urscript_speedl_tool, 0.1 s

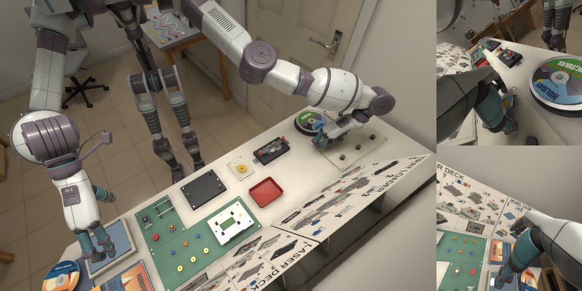R -339 557 198, 0 100 0, 22 0 -98, 119, tips 21 -14 152, 30 130 154, 6 130 155. L 377 830 602, -2 100 0, 95 2 31, 28, tips 24 -25 134, 25 -92 135, 8 -54 92. Base. Camera 849, -8 79 60, 99 11 0

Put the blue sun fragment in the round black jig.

speedl(in_tool([0.000, 0.000, 0.000, 0.00, 0.00, 0.00]), a=5) # right
rq_move(0) # right
set_thumb([0.000, 0.000, 0.000]) # right
set_index([0.000, 0.000, 0.000]) # right
set_middle([0.000, 0.000, 0.000]) # right
speedl(in_tool([0.000, 0.000, 0.000, 0.00, 0.00, 0.00]), a=5) # left
rq_move(198) # left
set_thumb([0.000, -0.021, -0.005]) # left
set_index([-0.002, 0.021, 0.002]) # left
set_middle([0.000, 0.000, 0.000]) # left
set_base([0.000, 0.000, 0.00])
